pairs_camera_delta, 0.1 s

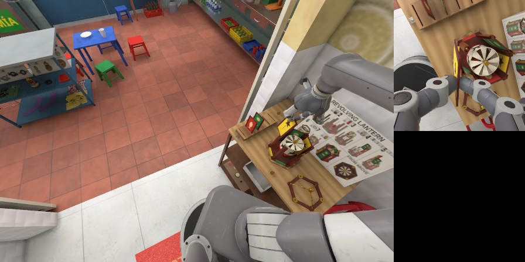R 442 -59 689, 9 42 90, 99 -10 -6, 0, tips 0 -14 175, 30 98 175, 0 7 178, -30 101 174. Base. Camera 925, -1 -51 -86

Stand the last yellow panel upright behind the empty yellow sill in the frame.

position x=+27 y=+22 z=-6 rotation rx=-0.1 ry=+1.5 rz=+2.6 grip=+1 thumb thumb_x=+0 thumb_y=+8 thumb_z=-3 index index_x=+0 index_y=-1 index_z=+0 middle middle_x=+0 middle_y=-13 middle_z=-6 ring ring_x=+0 ring_y=+6 ring_z=-5
